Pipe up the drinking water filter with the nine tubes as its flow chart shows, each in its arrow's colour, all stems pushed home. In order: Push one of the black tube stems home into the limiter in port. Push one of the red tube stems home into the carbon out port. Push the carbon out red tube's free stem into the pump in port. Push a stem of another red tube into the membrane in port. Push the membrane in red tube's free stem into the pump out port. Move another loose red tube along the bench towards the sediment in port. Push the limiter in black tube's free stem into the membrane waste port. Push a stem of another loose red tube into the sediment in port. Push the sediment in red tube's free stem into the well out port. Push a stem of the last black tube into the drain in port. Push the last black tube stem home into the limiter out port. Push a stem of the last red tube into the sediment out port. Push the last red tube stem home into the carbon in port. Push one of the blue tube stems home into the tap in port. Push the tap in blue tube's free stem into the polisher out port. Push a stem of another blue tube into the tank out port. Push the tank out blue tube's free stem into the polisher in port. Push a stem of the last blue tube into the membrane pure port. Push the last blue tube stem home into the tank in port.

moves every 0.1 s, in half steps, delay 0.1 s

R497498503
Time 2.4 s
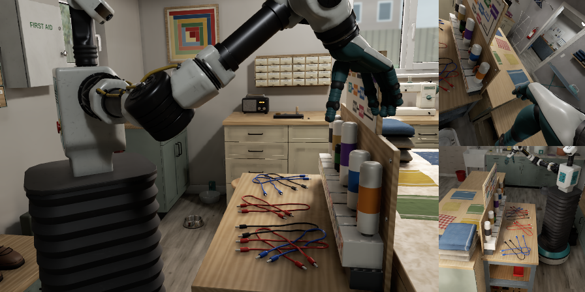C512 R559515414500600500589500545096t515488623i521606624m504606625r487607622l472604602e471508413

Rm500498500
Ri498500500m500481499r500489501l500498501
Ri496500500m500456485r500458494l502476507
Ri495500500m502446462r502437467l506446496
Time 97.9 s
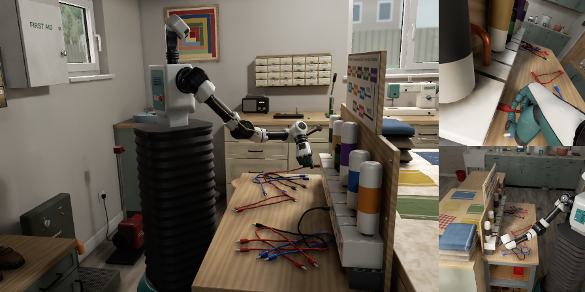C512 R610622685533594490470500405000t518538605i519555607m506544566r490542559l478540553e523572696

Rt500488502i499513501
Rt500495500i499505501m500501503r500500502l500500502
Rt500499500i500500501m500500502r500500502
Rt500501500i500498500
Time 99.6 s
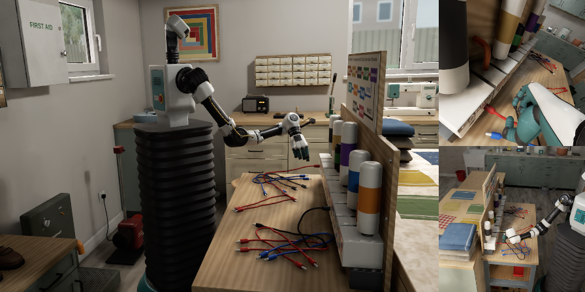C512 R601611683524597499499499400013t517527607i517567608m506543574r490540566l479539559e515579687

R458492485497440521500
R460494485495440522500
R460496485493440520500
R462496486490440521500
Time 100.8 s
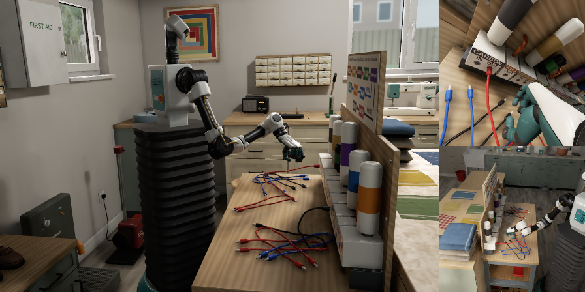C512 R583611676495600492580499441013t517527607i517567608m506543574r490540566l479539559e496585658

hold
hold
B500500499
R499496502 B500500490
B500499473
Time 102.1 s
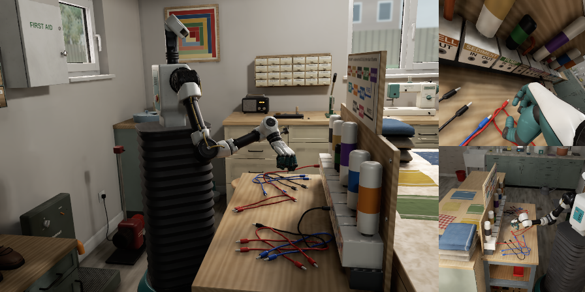C512 R568611641493600494563499422013t517527607i517567608m506543574r490540566l479539559e480584645

hold
hold
hold
R501502496497488503500
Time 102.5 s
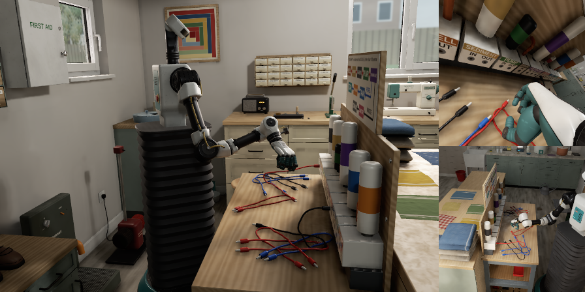C512 R569611641493600493563499422013t517527607i517567608m506543574r490540566l479539559e480584645

R501508490495476506500
R503516481489460509500
R504518477487450512500
R506522474484444513500
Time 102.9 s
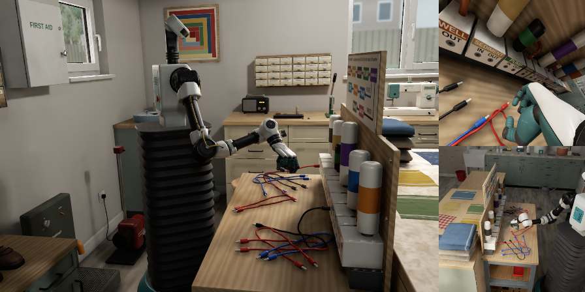C512 R569613638490599488576499435013t517527607i517567608m506543574r490540566l479539559e479583642

R506522474482442511500
R506524474479440509500
R505524475479440506500
R505524475479440506500
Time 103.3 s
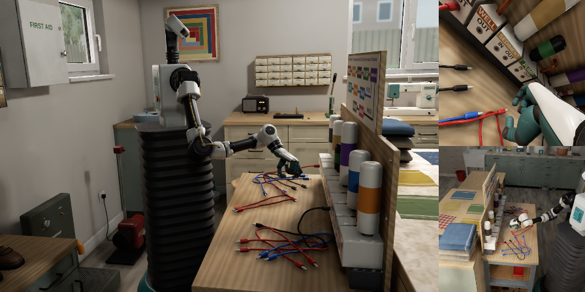C512 R571618632491595472595500468013t517527607i517567608m506543574r490540566l479539559e475580633

R505524475479440503500
R505522475480442502500
R505522478482448500500
R504518480483454499500
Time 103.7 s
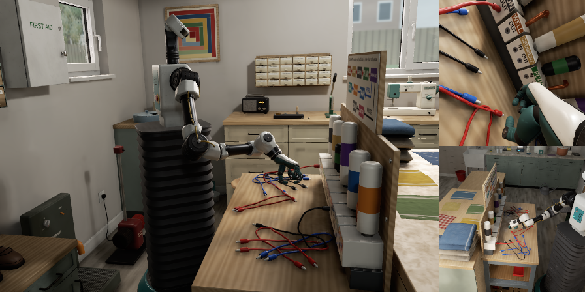C512 R572623627503590458600500506013t517527607i517567608m506543574r490540566l479539559e470575625

R503516484487462497500
R502510488490470497500
R502508491493478496500
R501502496496486499500
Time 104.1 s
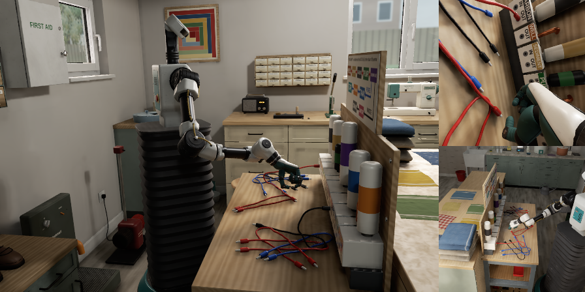C512 R573626623515586452596500530013t517527607i517567608m506543574r490540566l479539559e467571620

hold
hold
R500498503
hold
R502508501498502499500t500501499i500498499
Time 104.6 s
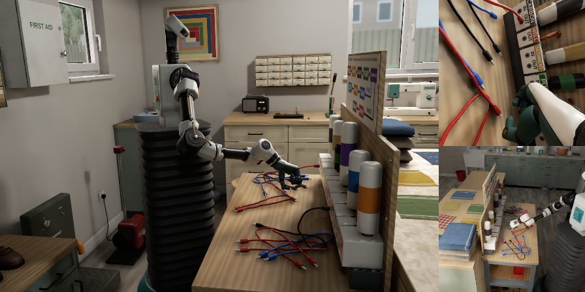C512 R574626623517586452594500534013t517527607i517567608m506543574r490540566l479539559e466570618

R504524495t500505498i501495498m500500498r500501498l500500499
R505538494496500499500t500502499i500498499m500501500r500500499l500499500
R505544494494500498500t500500501i500501501m500500501l500500501
R504544498t500498501r500500501l500500501
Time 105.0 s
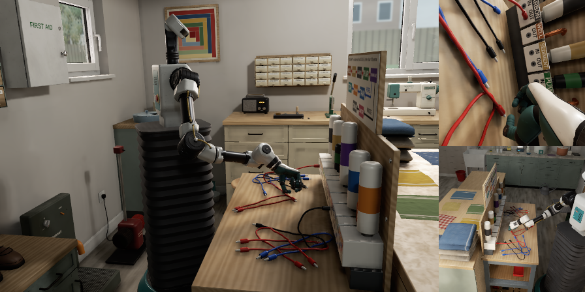C512 R574632621518585450594500533009t517530605i518564607m506544573r490540565l479539559e466573622

R503536500
R506524502498496499500
R516510506500492500500
R528500511500488500500
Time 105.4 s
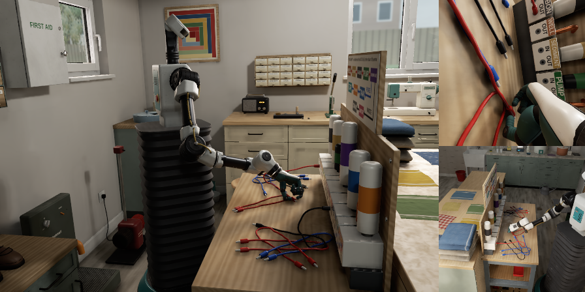C512 R575638621519584449594500534011t517528606i518565608m506543574r490540566l479539560e467577628

R538496517500484500500
R541498517500480500500
R541498517500480500500
R538496514500482500500
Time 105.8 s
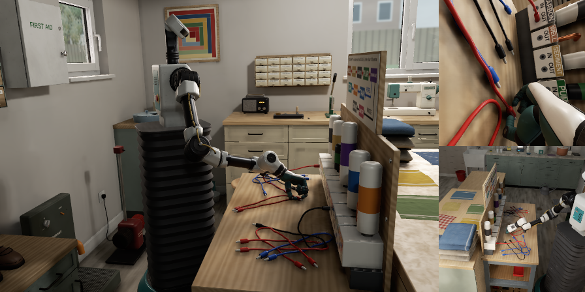C512 R583639624524584451590500544011t517528606i518565608m506543574r490540566l479539560e472579630

R531496513500486500500
R519488511500490500500
R502472507500494500500
R488454505502496501500
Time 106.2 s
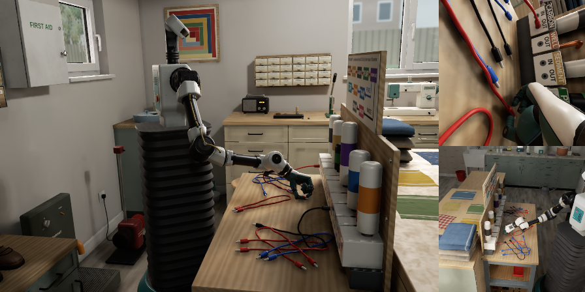C512 R588638626528584454586500552011t517528606i518565608m506543574r490540566l479539560e477579632

R478444507503496503500
R475444510503496503500
R477452515503494503500
R484466513
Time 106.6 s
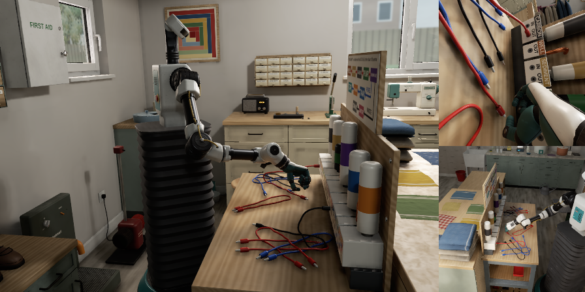C512 R584628627529585456584500554011t517528606i518565608m506543574r490540566l479539560e474574624

R491482508
R496494505502500501500
hold
hold
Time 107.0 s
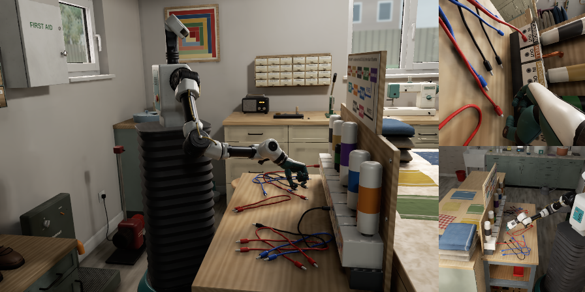C512 R583626628528586457583500555011t517528606i518565608m506543574r490540566l479539560e472571620

R503516503495502496500
R505536507494506492500
R505554510494506492500
R502554510494504495500
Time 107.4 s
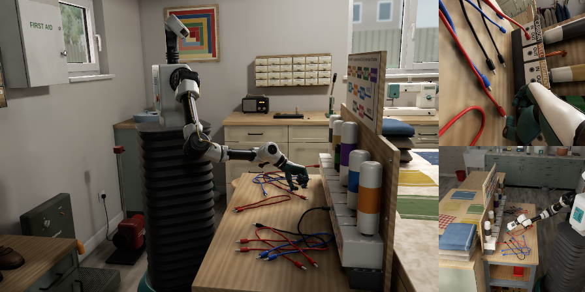C512 R583630629530584455584499553011t517528606i518565608m506543574r490540566l479539560e472574624

R502548507495502496500
R500538506497502497500
R500520503
R499508502
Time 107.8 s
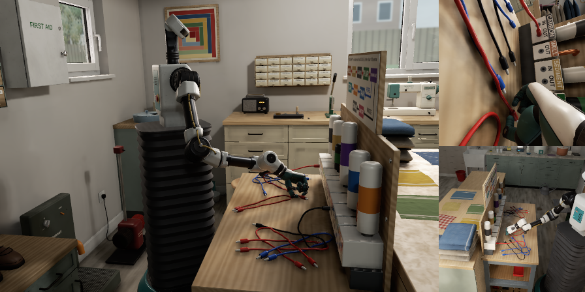C512 R584639630531582452585498552011t517528606i518565608m506543574r490540566l479539560e472580633

hold
hold
Rt500505500i500495500
hold
hold
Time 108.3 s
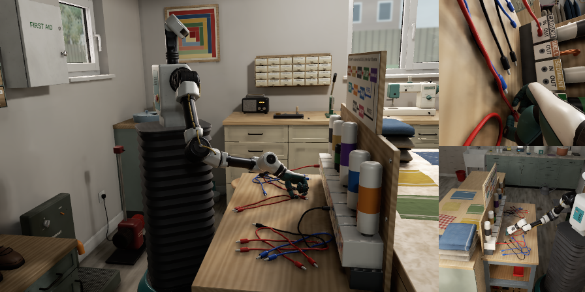C512 R584639630531582452585498552010t517529606i518565607m506543574r490540566l479539560e472581634

Ri501495500
hold
Rt500502501i500496501
Rt500503501i500496501
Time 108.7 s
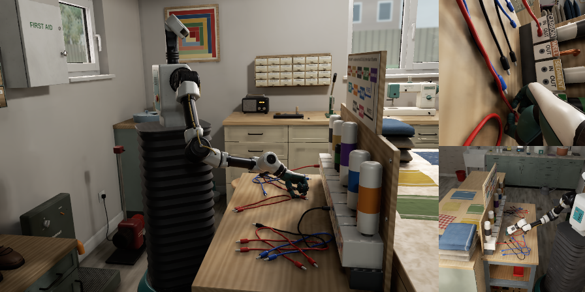C512 R584639630531582452585498552003t517534606i518559607m506543574r490540566l479539560e472581634

Ri500496500
Rt501503500i501495500
Rt501498500i501495500
Ri501495500
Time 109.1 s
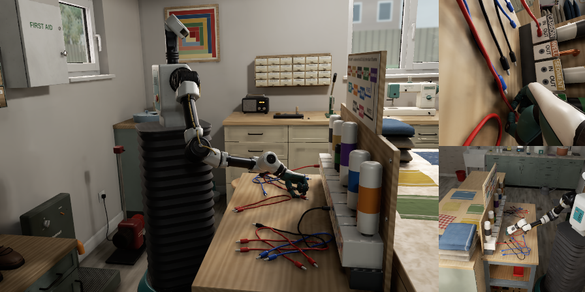C512 R584639630531582452585498552000t517536607i519556608m507543574r490540566l479539560e472581634

Ri500495499
Ri500495499
Ri501495499
hold
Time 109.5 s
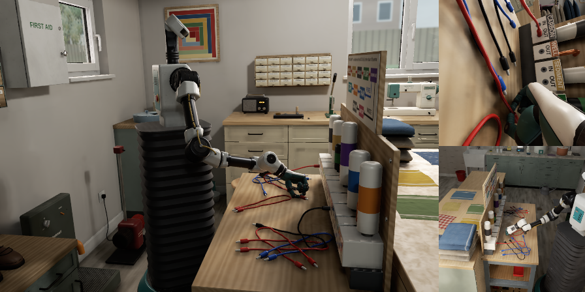C512 R584639630532582452585498552000t518533607i519553608m507543574r490540566l479539560e472581634

Rt500506497i501495497m500500499
Rt502518490i503486489m500500497r500500497l500500498
Rt503526482i505478481l501500497
Rt504528480i506477479m500500497r500500497
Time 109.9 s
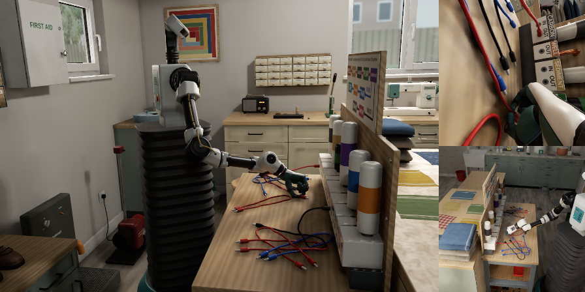C512 R584639630531582452585498552000t518535606i519551607m507543573r490540565l479539559e472581634

Ri506477480m500500497r500500497l501501497
Rt503526482i506478481m500500497r500500497
Ri506477481m500500497r500500497l500500498
Rm500500497r500500497l500500498
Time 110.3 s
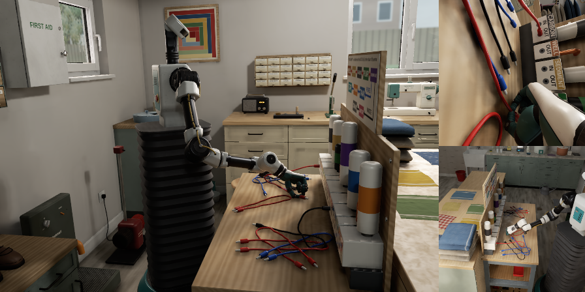C512 R584639630531582452585498552000t519537605i520550606m507543569r490540561l479540555e472581634

Rt503526481i506477480m500500497l500500498
Rt503527481m500500497r500501497l500501498
Rm500500497l500501498
R499498502m500501498
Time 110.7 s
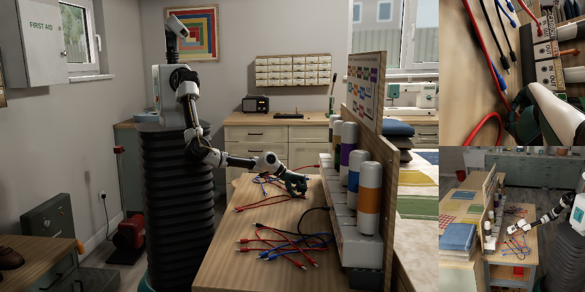C512 R584639630531582452585498552000t519538605i520550607m507543565r490540558l479540553e472581634

R499482502r499501499l500501499
R500464503i506476479m500501499
R503442505500490500500t503525481i506477480r500502499
R505434507500476500500t502522485i505480484m500501498l500501499
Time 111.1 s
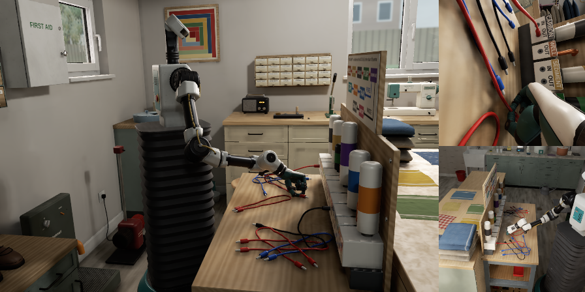C512 R584636630531582452585498552000t519538606i519550607m507544563r490542556l478542551e471580632

R508442509499460502500t502518489i504483488m500501498r500501498l500501498
R509456511500450503500t501514492i503487491r499501498
R514468512502448504500r499501499l500499500
R514472512502448504500t502517490i504485489m500500501r500500501
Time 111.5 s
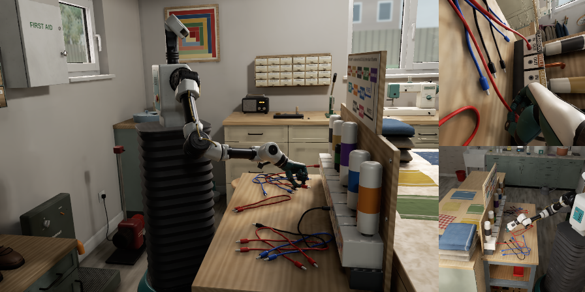C512 R586626631540582460572499569000t518537606i519550608m507546561r490543554l478543549e473571621

R512478510500454503500t502520487i504482486
R509480511500458503500t503522485i505480484l501500501
R508482509500464503500t503525482i506478481
R506484508502468501500t503527480i506477479
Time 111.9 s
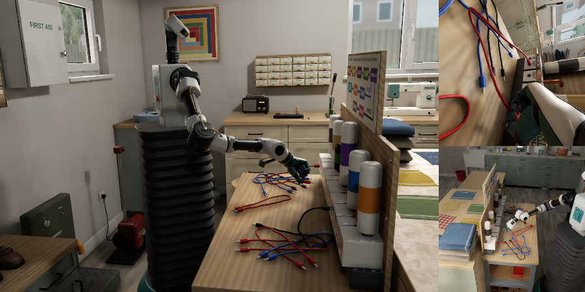C512 R588622633549583474547500588000t519537606i519550607m507546562r490543555l478542550e478562613

R505488507502474501500t503526480
R503490505502478501500t502522484i505480483m500500499r500501499l500500499
R502492504t502518488i504483487r500501498l500501499
Rt501514492i503487491
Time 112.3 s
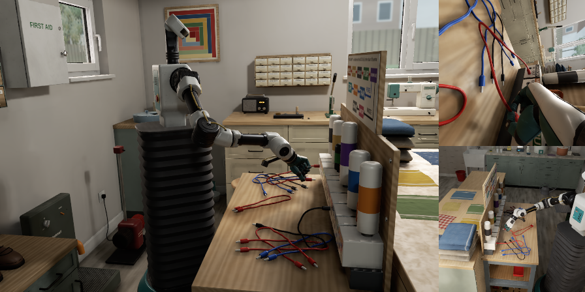C512 R590620635552584483530500595000t519538606i519550607m507546562r490543555l478542550e483557611

Rr499500500
Rm500500501l500499501
Rr500500501
R503496497
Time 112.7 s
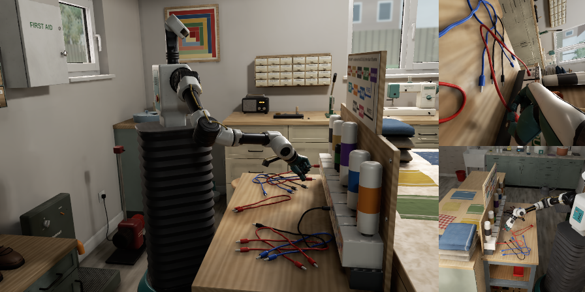C512 R590620635553584485528500596000t518537607i519550608m507546561r489544555l478543550e483557611

R513498485500504503500
R524498478500506503500
R528498479500506503500l501500500
R524496487
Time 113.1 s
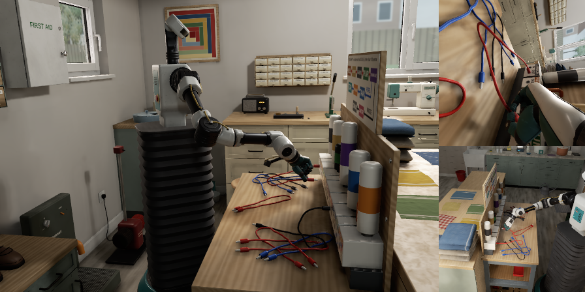C512 R592620632551584484530500595000t518537607i519550608m507546562r490544555l477542550e485557612

R519496493
R513496498
R511496499
R511494499
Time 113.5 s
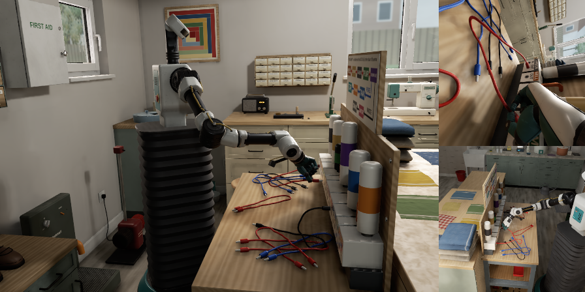C512 R596620630550585483531500595000t518537607i519550608m507546562r490544555l478542550e489559615

R508496499
R508496499498500496500
R511494499497500492500t502517489i504485488
R516494500495500488500t502520487i504482486
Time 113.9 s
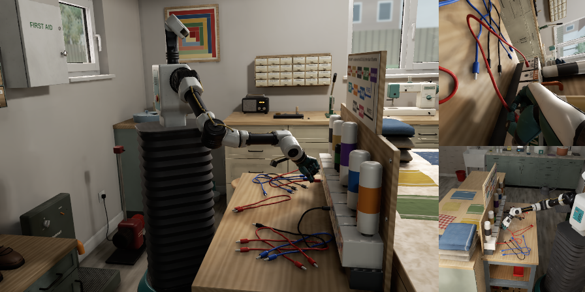C512 R598620630551584483531500595000t518537607i519550608m507546562r490544555l478542550e490560616

R520494498495500488500t502522485i505480484
R523494498497500492500t503525483i506479482
R527490496t503527480i506477479
R531488495498500496500i506476478
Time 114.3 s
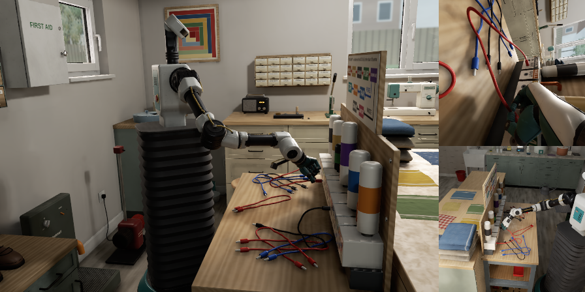C512 R600621629556581481531500595000t519537606i519550607m507546562r490544555l478542550e490561617

R531490495t503527480i506476479
R527492496
hold
R515490497
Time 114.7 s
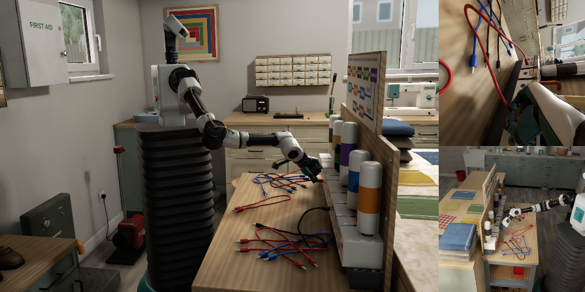C512 R601620629556581481531500595000t519538605i520550606m507546562r490544555l478542550e492562619

R503492500
R497494503
R497494503
hold
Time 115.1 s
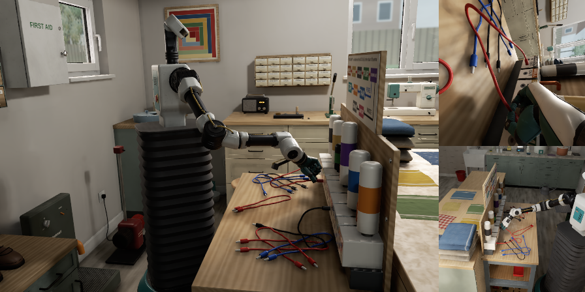C512 R601620629557580481531500595000t519538606i520550607m507546562r490544555l478542550e490562618

hold
R500496503i506477479m500499501r500499500
R499496502t502519488i504484487m500499503r500498502l500499501
R497496503t500503496i500502496m500497505r500496504l501499503
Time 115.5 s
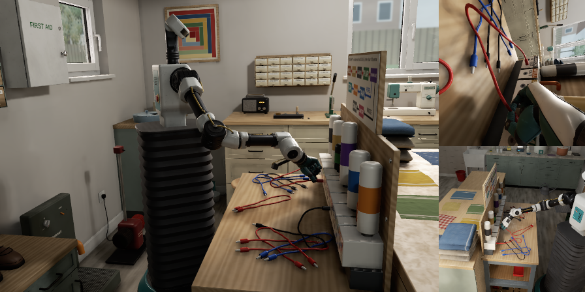C512 R601620629557580481531500595000t519538606i519550607m507545563r490543556l478542550e490561617

R496494502t499491500i498515500m499500507r500499506l501497506
R496484505t499489501i498516501m499500509r500498505l501498507
R495472506t499489502i498514502r500500503
R493464505t499495501i499505501m500499503r500500502
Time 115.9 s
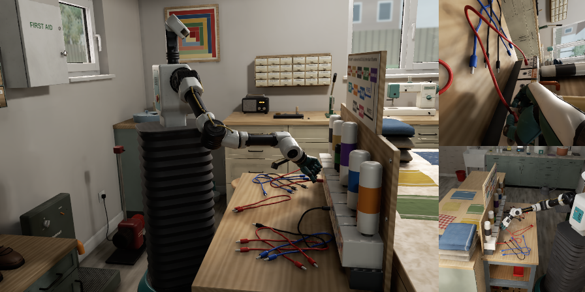C512 R601619629557580481531500595010t517529606i518565607m506544572r490540562l479539557e489561616

R490460502t500499500i500501500m500500501r500500502l500500502
R484460500499504502500t500501500i500498500r500500502
R473464498496508502500r500500502
R457474495492516506500t500501500i500499500r500500502
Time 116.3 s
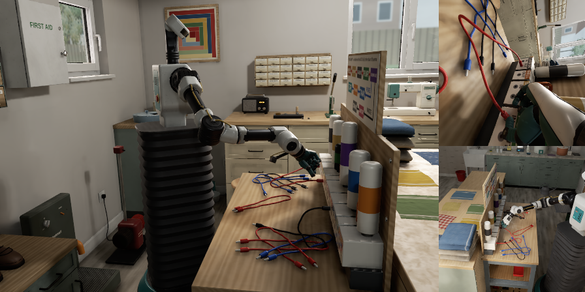C512 R598612629556580480533501594014t517526607i517567608m506543574r490540565l479539560e488556612

R443484493487522510500
R433494490484530513500
R428502486481536516500
R422508481480544517500
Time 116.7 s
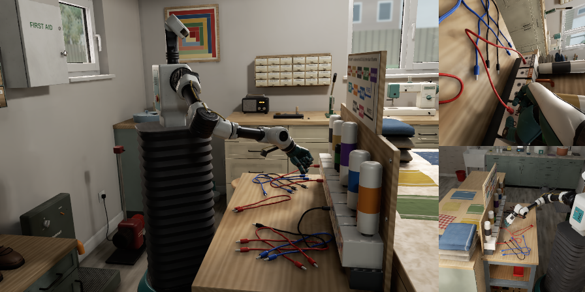C512 R585610626544581462549514586013t517527607i517567608m506543574r490540566l479539560e480544602

R417514477480550517500
R414516474480556514500
R414514474480560512500
R414514474479564509500
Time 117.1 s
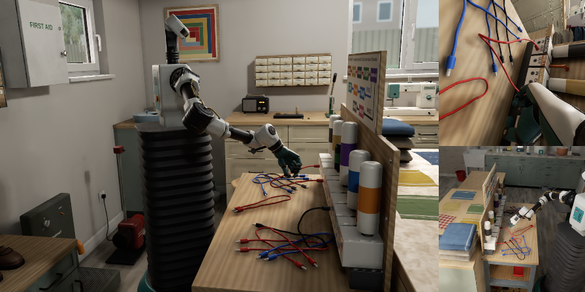C512 R571613621523579442570528566013t517527607i517567608m506543574r490540566l479539560e476541600

R416514476478566507500
R419514475482568506500
R422514478486568501500
R423514476492566494500
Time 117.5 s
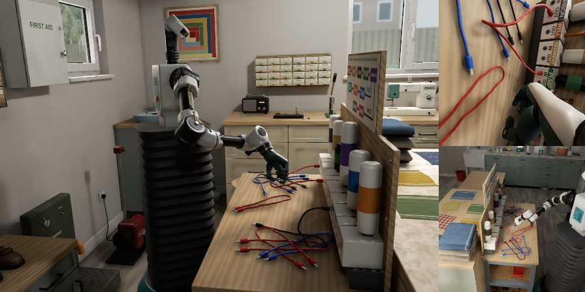C512 R554616615492571430589537527013t517527607i517567608m506543574r490540566l479539560e467555606

R424516478498566487500
R424514478500564482500
R426514479502564476500
R429512479502562470500
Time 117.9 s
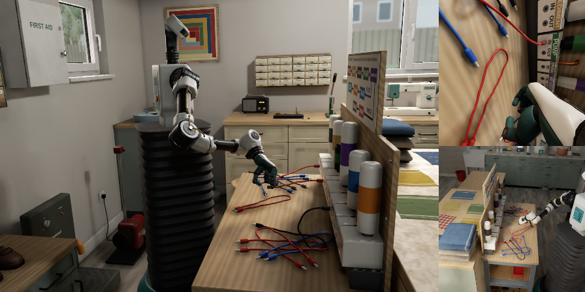C512 R538619610470572438595529487013t517527607i517567608m506543574r490540566l479539560e461560609

R432512478502560467500
R435512481499556465500
R436512482496554465500
R444510486494546466500
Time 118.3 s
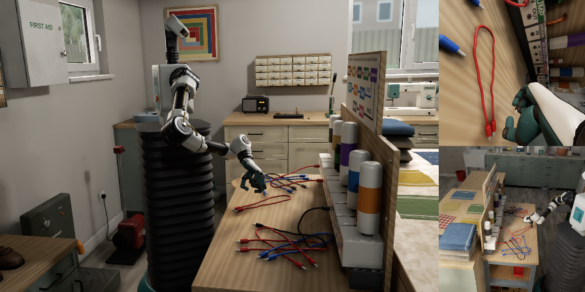C512 R525622607465580451587508451013t517527607i517567608m506543574r490540566l479539560e454554606

R451508487493540471500
R461506490494530476500
R471504494494522482500
R483502499496514489500
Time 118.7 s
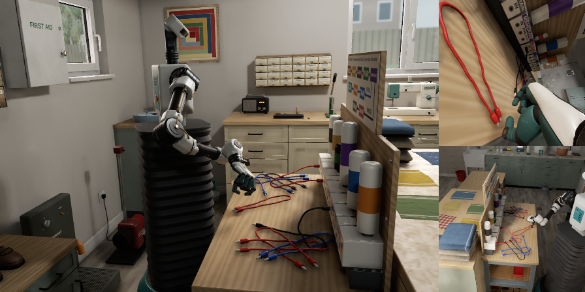C512 R516624604469585457572491432013t517527607i517567608m506543574r490540566l479539560e446556608

R492500501
R502498501498502499500
hold
hold
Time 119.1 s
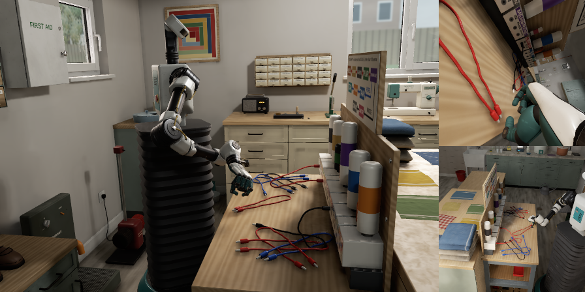C512 R514625603470585457569488428013t517527607i517567608m506543574r490540566l479539560e444557609

R502518504501506508500t500504500i500495500
R505538507503512515500
R505556510506514518500t500501499i500499499
R505556510505510515500t501506497i501494497m500500499r500500499l500501499
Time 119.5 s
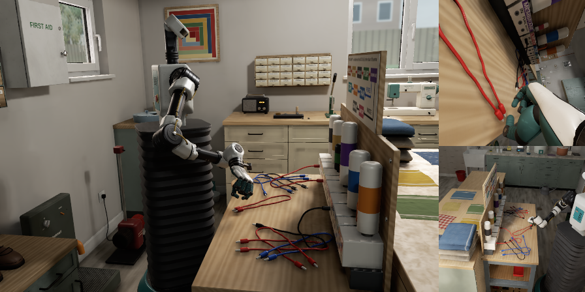C512 R515630604463584459566492425008t517530607i518563608m506543574r490540566l479539560e444563614

R502550507504506511500t500501500i500499500m500500501r499500500l501500500
R502540504500504506500t501503498i501494498m500500499r500500499l500500499
R500522503t500499501i500502501m500500501r500500501l500500501
R500506503500500500500t500499501
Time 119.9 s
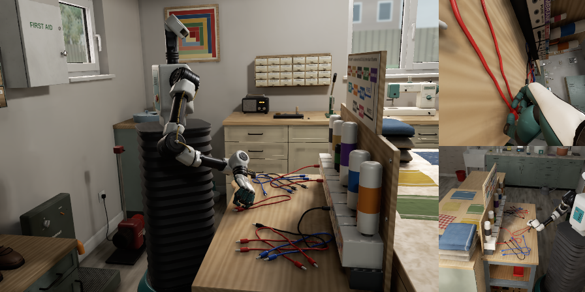C512 R515639605456582463563498422003t518533605i518559606m506543573r490540566l479539559e446573623

hold
Ri500502502
Rl500500499
hold
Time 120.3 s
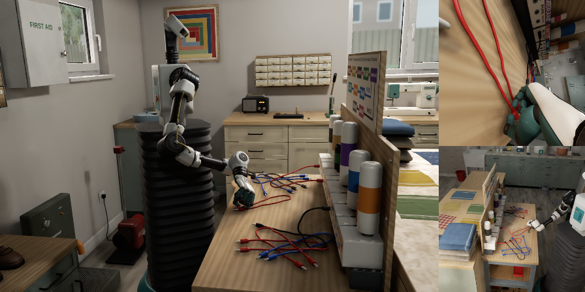C512 R515639605456582463563498422005t518532606i518562607m506543574r490540567l478539560e446573624

Rt500505500i500496501
hold
Ri501495500
Ri501494499
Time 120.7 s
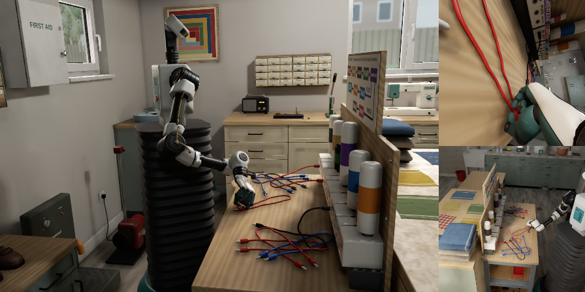C512 R515639605457582462563498422000t518536606i518560609m506543574r490540567l478539559e446573624

R499502502
Rt500501500i501495500
Rt500502500i500500499
hold
